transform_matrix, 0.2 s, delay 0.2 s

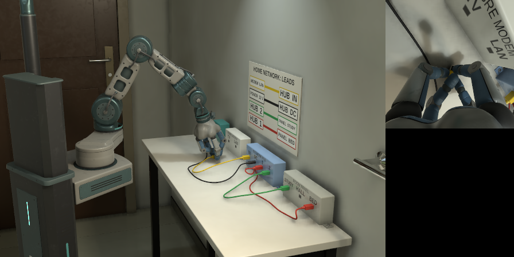R 519 -188 19, 27 -13 -95, -43 -90 0, 17, tips 0 -14 154, 22 0 158, 0 22 158, 12 0 137. Base. Camera -940 -1351 666, 72 63 -28, 66 -75 0
matrix: 0.860 -0.432 0.270 0.519 -0.413 -0.902 -0.128 -0.188 0.299 -0.002 -0.954 0.019; gripper: 0.017; thumb: 0.000 -0.014 0.154; index: 0.022 0.000 0.158; middle: 0.000 0.022 0.158; ring: 0.012 0.000 0.137
base: 0.000 0.000 0.000

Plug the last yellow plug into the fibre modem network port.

matrix: 0.875 -0.408 0.259 0.519 -0.391 -0.913 -0.117 -0.189 0.284 0.001 -0.959 0.023; gripper: 0.021; thumb: 0.000 -0.013 0.154; middle: 0.000 0.027 0.158; ring: 0.011 0.000 0.137
